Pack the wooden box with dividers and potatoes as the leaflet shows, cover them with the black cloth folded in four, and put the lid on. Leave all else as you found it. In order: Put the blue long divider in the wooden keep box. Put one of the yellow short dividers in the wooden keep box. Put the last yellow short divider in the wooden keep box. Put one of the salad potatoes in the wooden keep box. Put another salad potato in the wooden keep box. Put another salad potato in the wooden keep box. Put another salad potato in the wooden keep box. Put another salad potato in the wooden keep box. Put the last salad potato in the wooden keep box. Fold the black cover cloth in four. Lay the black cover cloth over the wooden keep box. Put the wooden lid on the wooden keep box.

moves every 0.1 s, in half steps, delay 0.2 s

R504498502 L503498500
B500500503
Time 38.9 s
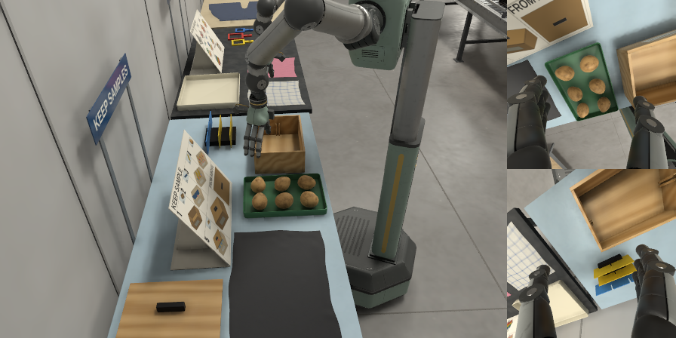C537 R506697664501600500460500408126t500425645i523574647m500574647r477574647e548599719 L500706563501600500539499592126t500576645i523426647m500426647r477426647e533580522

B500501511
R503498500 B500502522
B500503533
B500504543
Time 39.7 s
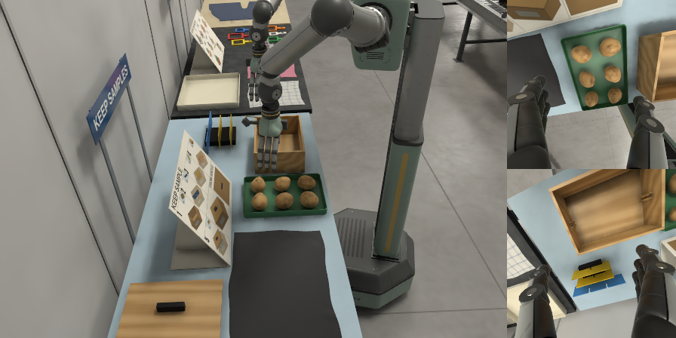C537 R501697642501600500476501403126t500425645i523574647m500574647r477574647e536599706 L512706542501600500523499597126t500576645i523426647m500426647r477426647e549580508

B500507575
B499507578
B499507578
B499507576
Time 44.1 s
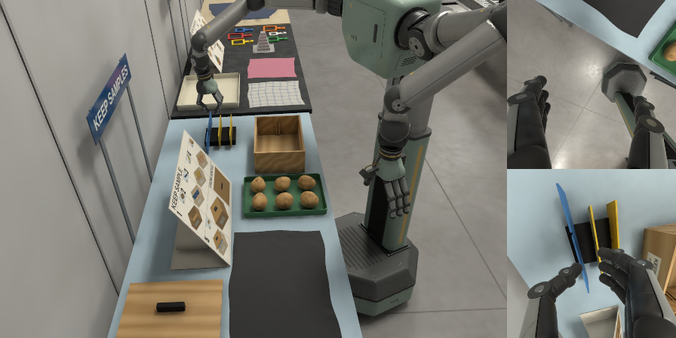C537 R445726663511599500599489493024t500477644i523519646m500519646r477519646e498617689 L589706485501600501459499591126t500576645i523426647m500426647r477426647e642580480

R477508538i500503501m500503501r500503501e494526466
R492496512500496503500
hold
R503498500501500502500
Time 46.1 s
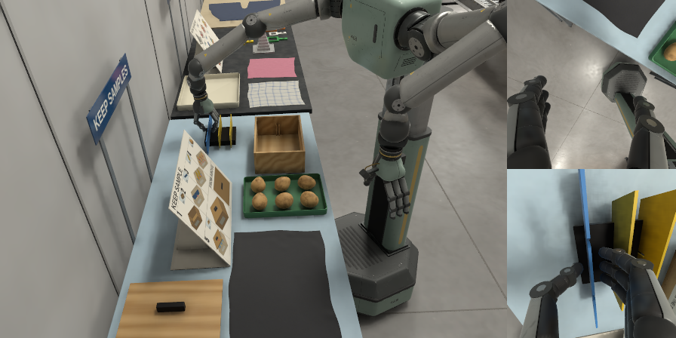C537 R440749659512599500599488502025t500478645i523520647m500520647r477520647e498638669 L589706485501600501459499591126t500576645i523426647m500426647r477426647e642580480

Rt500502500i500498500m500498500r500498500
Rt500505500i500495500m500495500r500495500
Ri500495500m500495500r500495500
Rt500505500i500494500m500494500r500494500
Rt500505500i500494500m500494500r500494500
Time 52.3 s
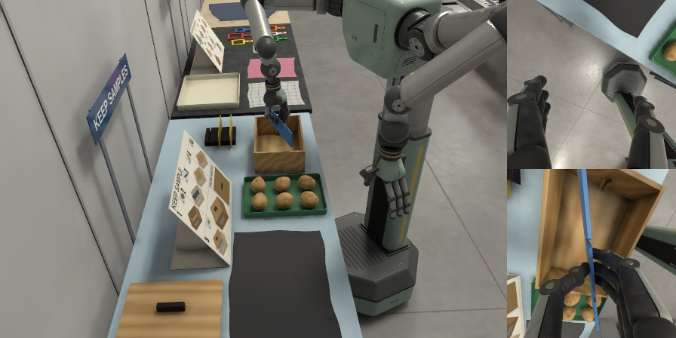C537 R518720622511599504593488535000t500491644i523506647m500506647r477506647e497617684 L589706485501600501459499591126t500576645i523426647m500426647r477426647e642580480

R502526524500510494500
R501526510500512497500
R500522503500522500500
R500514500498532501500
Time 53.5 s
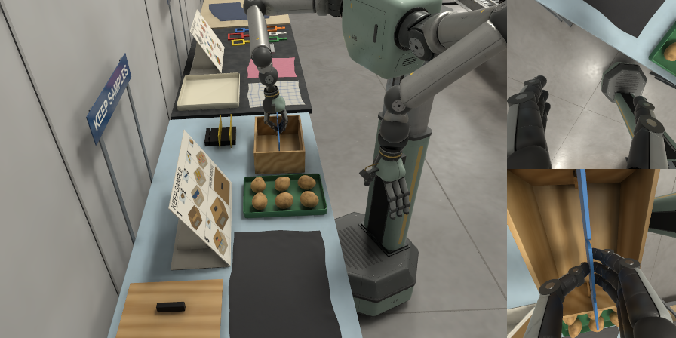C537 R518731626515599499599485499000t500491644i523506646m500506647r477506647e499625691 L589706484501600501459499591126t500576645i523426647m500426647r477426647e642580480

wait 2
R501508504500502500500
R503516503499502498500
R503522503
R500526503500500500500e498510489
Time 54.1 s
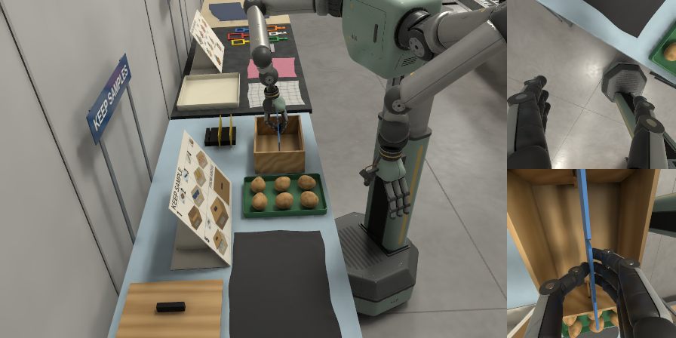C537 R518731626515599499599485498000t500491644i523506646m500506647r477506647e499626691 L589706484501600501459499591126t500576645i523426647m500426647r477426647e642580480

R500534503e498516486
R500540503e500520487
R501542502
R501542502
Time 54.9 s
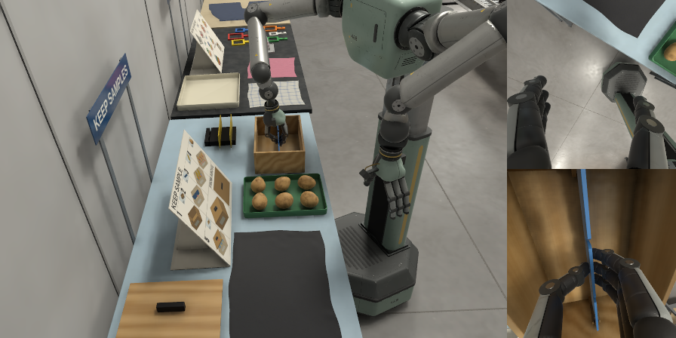C537 R518747626516599499599484498000t500491644i523506646m500506647r477506647e500634687 L589706485501600501459499591126t500576645i523426647m500426647r477426647e642580480

hold
hold
R500500503
hold
hold
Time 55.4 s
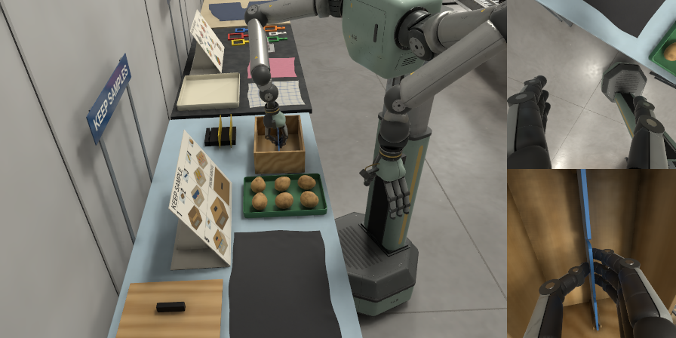C537 R518749626515599499599485498000t500491644i523506646m500506647r477506647e500635687 L589706485501600501459499591126t500576645i523426647m500426647r477426647e642580480

Rt500521489i500487494m500487494r500487494
Rt500507497i500496498m500495498r500495498
R501498502t500499500i500501500m500501500r500501500
hold
Ri500501500m500501500r500501500
Rt500500499
Rt500498499i500503499m500503499r500503499
R503496503t500493500i500509499m500509499r500509499
R503476503t500488500i500511500m500512500r500512500
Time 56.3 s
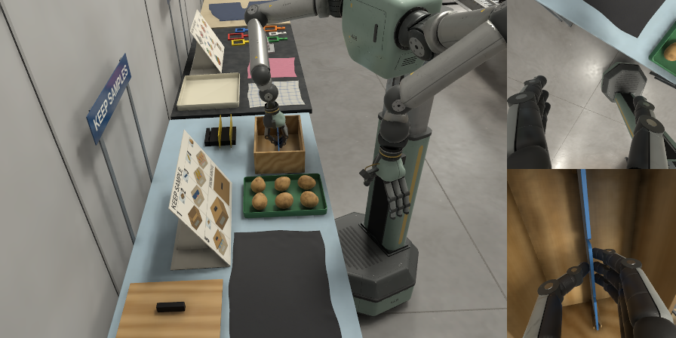C537 R518748626515599499599485498002t500488645i523508647m500508647r477508647e500635687 L589706485501600501459499591126t500576645i523426647m500426647r477426647e642580480

R501450502t500490500i500510500
R501432502t500495500
R500426506m500502500r500502500
R487422516e501452523
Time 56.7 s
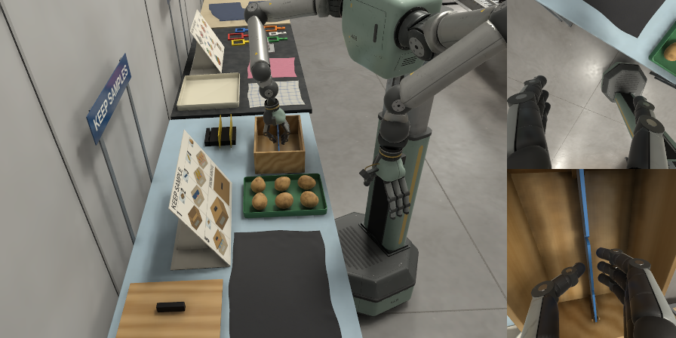C537 R518743626515599499599485498021t500479644i523518646m500518647r477518647e500632689 L589706485501600501459499591126t500576645i523426647m500426647r477426647e642580480

R471428530e506452532
R448458547e514468544
R432490561501498502500e517482544
R424502571
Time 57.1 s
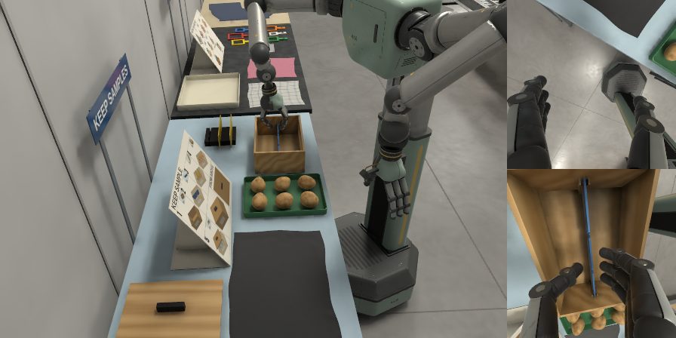C537 R515727629515599499599485498024t500478644i523520646m500520647r477520647e500622695 L589706484501600501459499591126t500576645i523426647m500426647r477426647e642580480

R421502568500498503500
R422504569
R425504567
R424502568500498503500
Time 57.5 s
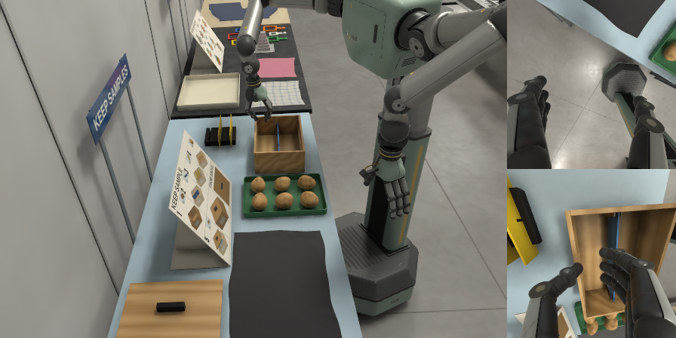C537 R498726643514599499599486499025t500478644i523520646m500520647r477520647e505619706 L589706485501600501459499591126t500576645i523426647m500426647r477426647e642580480

R423502566e505492509
R423502566501498504500
R424502565
R437504559
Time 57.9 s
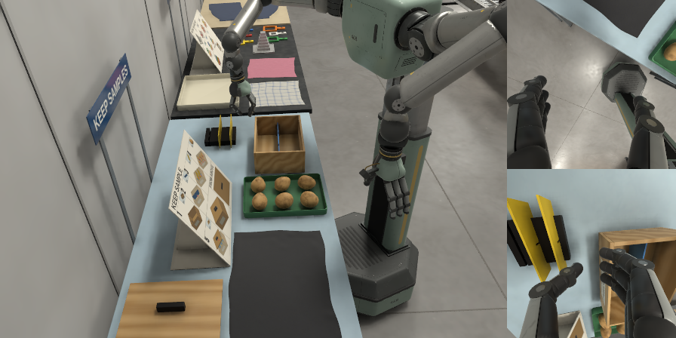C537 R481727657513599499599487500025t500478644i523520646m500520647r477520647e507618711 L589706485501600501459499591126t500576645i523426647m500426647r477426647e642580480

R450502546
R474500525
R494498508
hold
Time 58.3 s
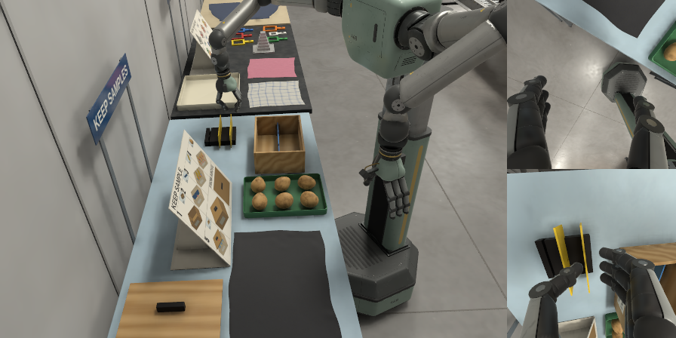C537 R465728670512599500599488501025t500478644i523520646m500520647r477520647e507618710 L589706485501600501459499591126t500576645i523426647m500426647r477426647e642580480

hold
hold
hold
hold
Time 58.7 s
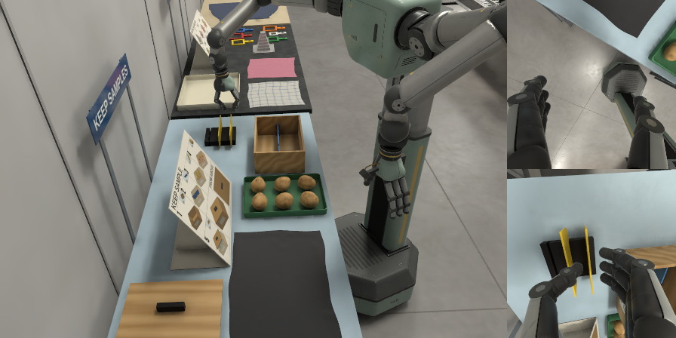C537 R465728671512599500599488501025t500478644i523520646m500520647r477520647e507618710 L589706485501600501459499591126t500576645i523426647m500426647r477426647e642580480

hold
R502498499
hold
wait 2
R504518502
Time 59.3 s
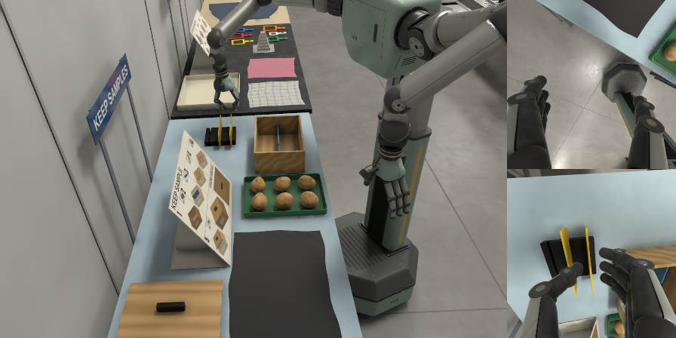C537 R464728670512599500599488501025t500478644i523520646m500520647r477520647e507618710 L589706485501600501459499591126t500576645i523426647m500426647r477426647e642580480

R506538500500498500500
R504548502
R503548500
R503548500
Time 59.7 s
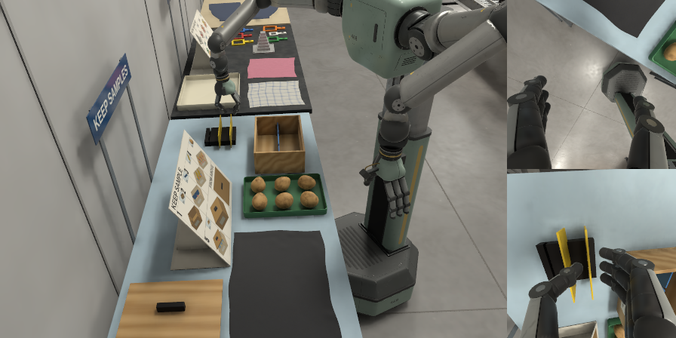C537 R465733671512599500599488502025t500478644i523520646m500520647r477520647e506620709 L589706485501600501459499591126t500576645i523426647m500426647r477426647e642580480

R501544502
R501540502
R503534500e492516481
R503520500e494508487
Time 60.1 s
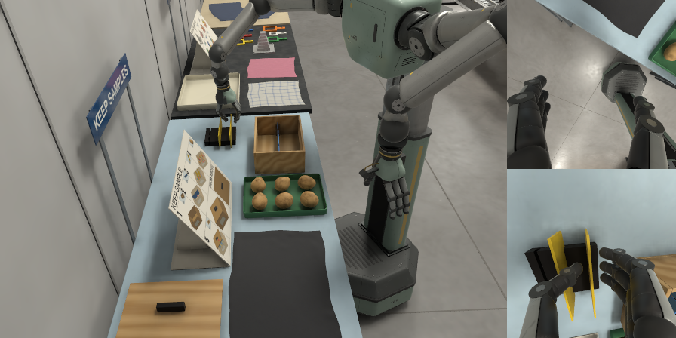C537 R465744671512599500599488502025t500478644i523520646m500520647r477520647e505626705 L589706485501600501459499591126t500576645i523426647m500426647r477426647e642580480

Re496502493
hold
hold
Ri500499501m500498500r500498500
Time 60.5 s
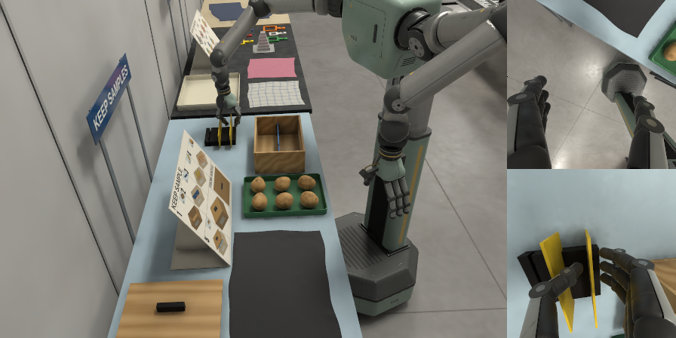C537 R465748670512599500599488502025t500478644i523520646m500520647r477520647e504628703 L589706485501600501459499591126t500576645i523426647m500426647r477426647e642580480

Rt500504501i500496501m500495500r500495500
Rm500495500r500495500
Rt500504501i500494500m500495500r500494500
Rt500505500i500494500m500495500r500494500
Rt500506500i500494500m500495500r500494500
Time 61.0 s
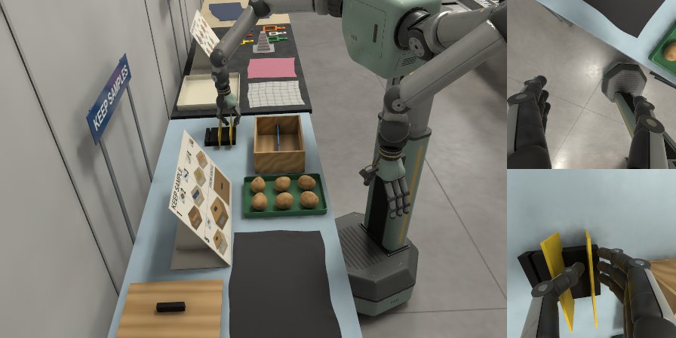C537 R465748670512599500599488502018t500480645i523517647m500516647r477516647e504627703 L589706485501600501459499591126t500576645i523426647m500426647r477426647e642580480

Rt500506500i500494500m500495500r500494500
Rt500506500i500493500m500494500r500494500
Rt500506500i500493500m500494500r500494500
Rt500506500m500495500
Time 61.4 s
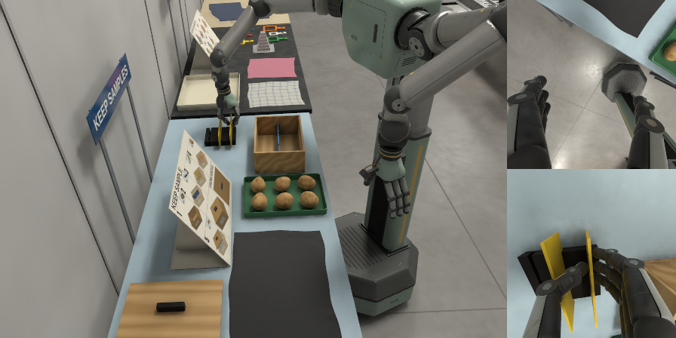C537 R465748670512599500599488502006t500486645i523510647m500510647r477509647e504627703 L589706485501600501459499591126t500576645i523426647m500426647r477426647e642580480

Rt500506497i500496498m500497498r500496498
Rt500517491i500491495m500492496r500491495
Rt500527483i500485492m500486493r500485492
Rt500529481i500484491m500485492r500484491
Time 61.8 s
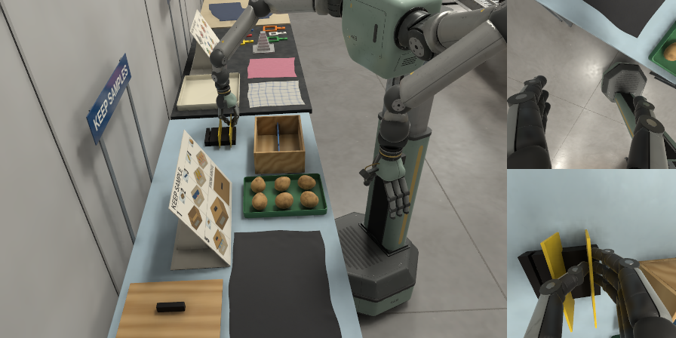C537 R465748670512599500599488502000t500489646i523507647m500507647r477506647e504627703 L589706485501600501459499591126t500576645i523426647m500426647r477426647e642580480

Ri500483491m500484492r500483491
Rt500528482
Ri500483492r500483492
hold
hold
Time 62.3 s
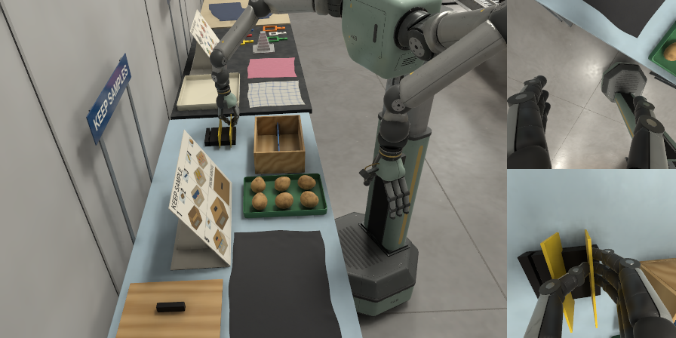C537 R465748670512599500599488502000t500491644i523506647m500506646r477506647e504628703 L589706485501600501459499591126t500576645i523426647m500426647r477426647e642580480

R501478502
R501456502
R503438500
R504430502
R503416500
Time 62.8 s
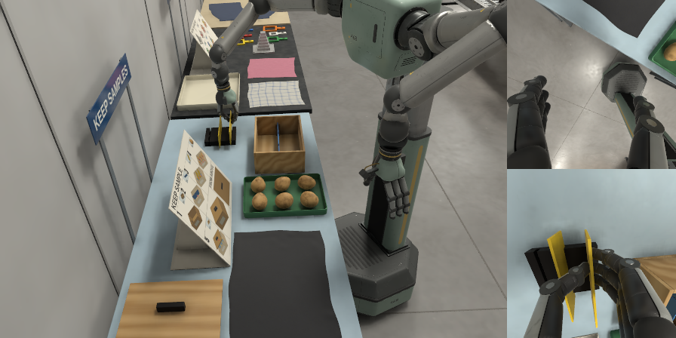C537 R465742671512599500599488502000t500491644i523506647m500506646r477506647e505625705 L589706485501600501459499591126t500576645i523426647m500426647r477426647e642580480

R504412499500498500500
R518428490500490500500
R537454479500478500500
R557476465500462500500
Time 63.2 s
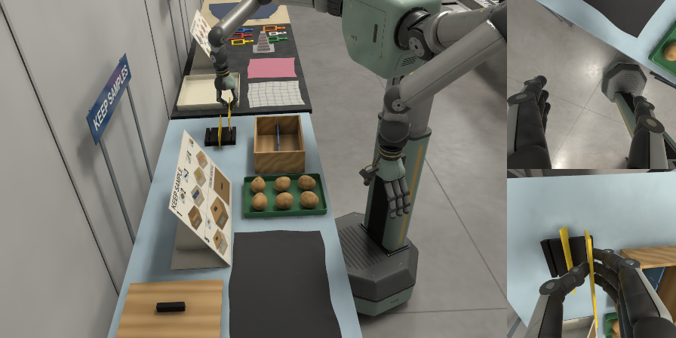C537 R466724670511599500599489503000t500491644i523506647m500506646r477506647e508617711 L589706485501600501459499591126t500576645i523426647m500426647r477426647e642580480

R570492456502450499500e495488494
R578498449502444499500e490490485
R579496448500444500500e490494482
R582496448500444500500e487496479
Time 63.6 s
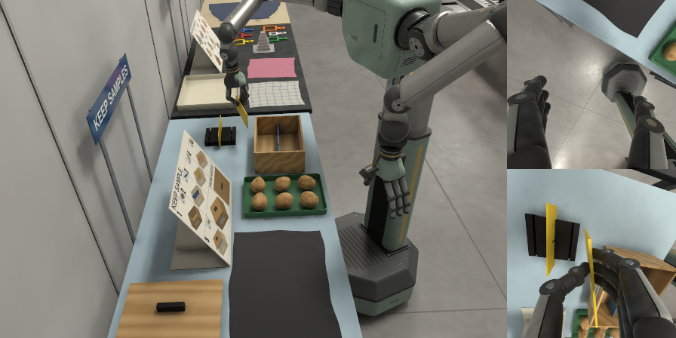C537 R478720662511599504594489534000t500491644i523506647m500506646r477506647e509614713 L589706485501600501459499591126t500576645i523426647m500426647r477426647e642580480

R582498448500444500500e482496470
R580498449500444500500e479494463
R579498451500446500500
R569498457500454500500
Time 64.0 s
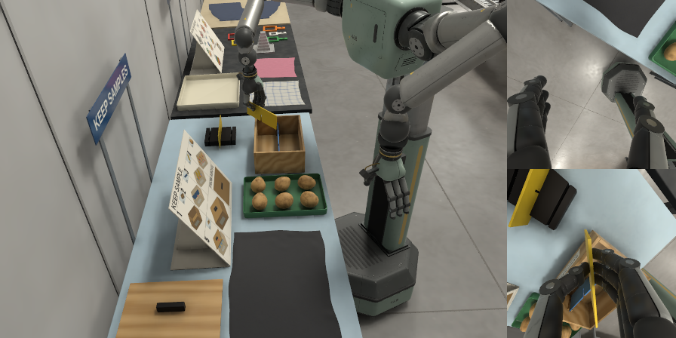C537 R496719650508599508571489570000t500491644i523506647m500506646r477506647e506613708 L589706485501600501459499591126t500576645i523426647m500426647r477426647e642580480

R555498466499464498500
R531500481499478498500
R510500497
hold
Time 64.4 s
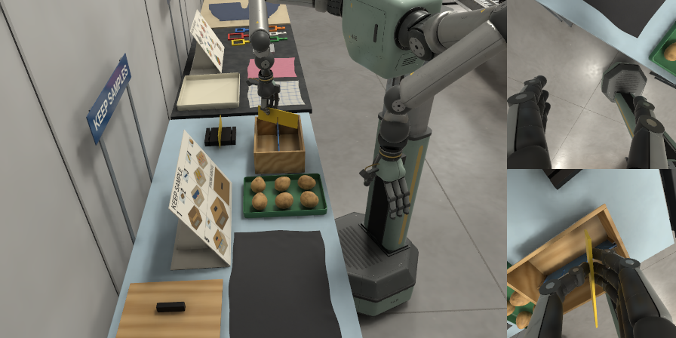C537 R510719642505599510545489589000t500491644i523506647m500506646r477506647e502612699 L589706484501600501459499591126t500576645i523426647m500426647r477426647e642580480

hold
R501498502
hold
Rt500528483r500482491
